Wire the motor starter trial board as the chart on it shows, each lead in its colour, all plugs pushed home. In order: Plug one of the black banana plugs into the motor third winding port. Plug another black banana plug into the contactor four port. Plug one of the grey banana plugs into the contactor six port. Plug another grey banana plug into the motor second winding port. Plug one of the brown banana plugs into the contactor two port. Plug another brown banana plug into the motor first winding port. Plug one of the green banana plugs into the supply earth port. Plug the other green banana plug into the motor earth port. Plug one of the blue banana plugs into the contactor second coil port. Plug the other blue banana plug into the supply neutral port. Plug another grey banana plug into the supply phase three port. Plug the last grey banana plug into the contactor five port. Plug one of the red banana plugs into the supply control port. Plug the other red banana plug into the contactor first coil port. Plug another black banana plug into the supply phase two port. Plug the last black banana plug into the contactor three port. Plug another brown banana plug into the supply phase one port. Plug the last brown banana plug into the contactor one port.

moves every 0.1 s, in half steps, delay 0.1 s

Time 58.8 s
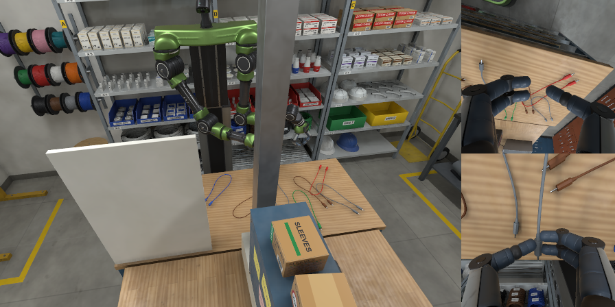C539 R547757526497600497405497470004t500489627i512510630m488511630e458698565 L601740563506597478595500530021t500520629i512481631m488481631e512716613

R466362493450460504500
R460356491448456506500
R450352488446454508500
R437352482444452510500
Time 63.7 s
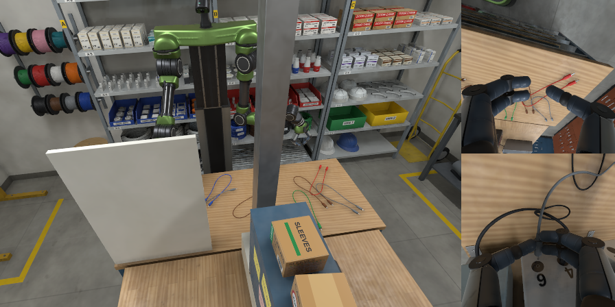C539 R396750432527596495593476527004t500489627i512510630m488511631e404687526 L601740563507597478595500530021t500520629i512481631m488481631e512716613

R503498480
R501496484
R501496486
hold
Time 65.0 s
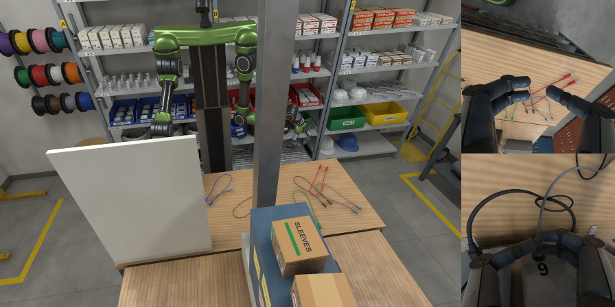C539 R396750426526596495593476528004t500490627i512511630m488511631e404678518 L601740563507597478595500530021t500520629i512481631m488481631e512716613

R503496480
hold
R502496492
R502498498
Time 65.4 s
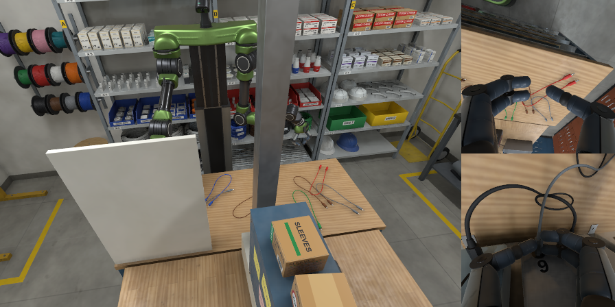C539 R396750424526596496593476528004t500490627i512511630m488511631e404674516 L601740563507597478595500530021t500520629i512481631m488481631e512716613

R502498500
hold
hold
hold
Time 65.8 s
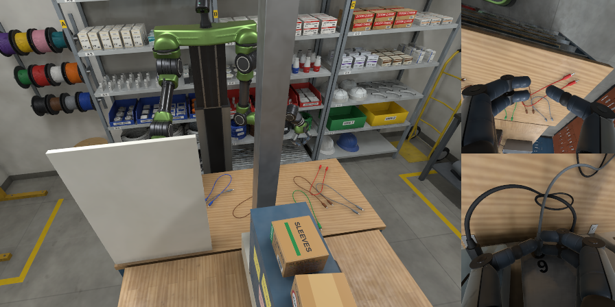C539 R396750425526596495593476528004t500490627i512511630m488511631e404677517 L601740563507597478595500530021t500520629i512481631m488481631e512716613

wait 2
R502498498t500509495i500492496m500491495
R502498500t500502498i500498498m500497497
Rt500493502i500505500m500505500
R500496502t500491502i500507500m500507500
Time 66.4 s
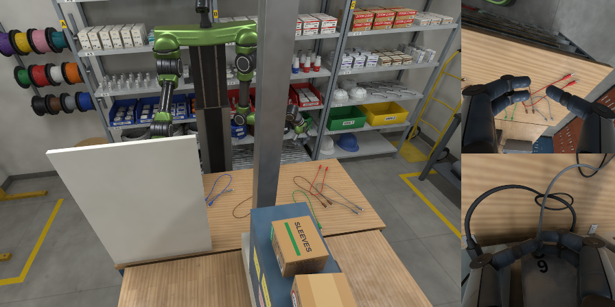C539 R396750425526596495593476528004t500490627i512511630m488511631e404677517 L601740563507597478595500530021t500520629i512481631m488481631e512716613

R500496504t500491502i500507500m500507500
R498498508
R497496520t500498500i500502500m500502500
R493492532
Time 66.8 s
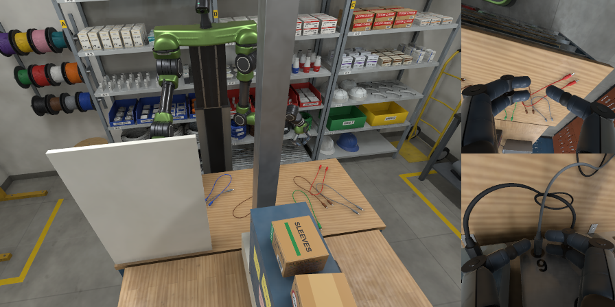C539 R397750424526596495593476528021t500480629i512518630m488518630e404678518 L601740562507597478595500530021t500520629i512481631m488481631e512716613

R490490548
R488488560
R485484575
R487482585502498500500
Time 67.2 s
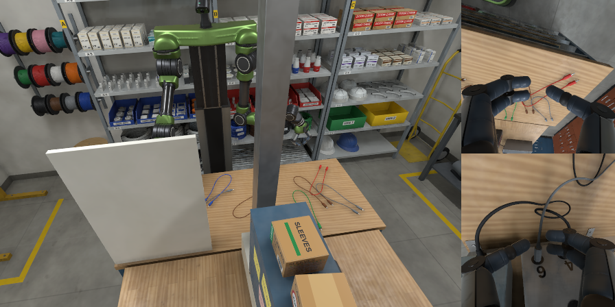C539 R395749431526596495593476528022t500480629i512519630m488519631e404687525 L601740563507597478595500530021t500520629i512481631m488481631e512716613

R499482592502492500500
R520486595500482500500
R553494594500464500500
R585502591498450500500
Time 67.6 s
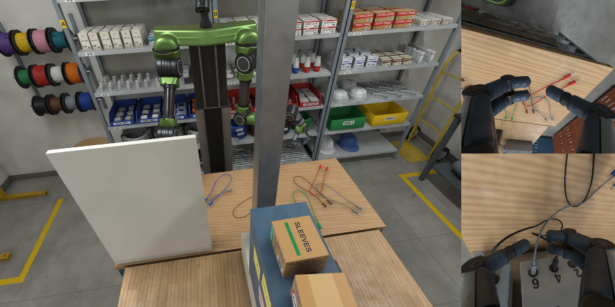C539 R395746445526596496592476531022t500480629i512519630m488519631e405698539 L601740563507597478595500530021t500520629i512481631m488481631e512716613

R609508588498438500500
R621514588496434500500
R627514585496432502500
R629516585494432502500
